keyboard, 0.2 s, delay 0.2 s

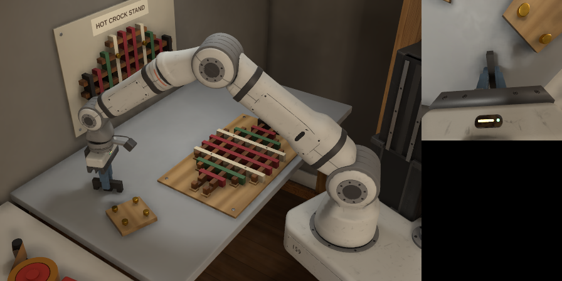R -303 845 1048, -1 100 0, -20 0 -98, 13. Base. Camera 1671, -1 56 83, 100 2 0

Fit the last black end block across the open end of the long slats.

> d12 r28 s1 e1 x13
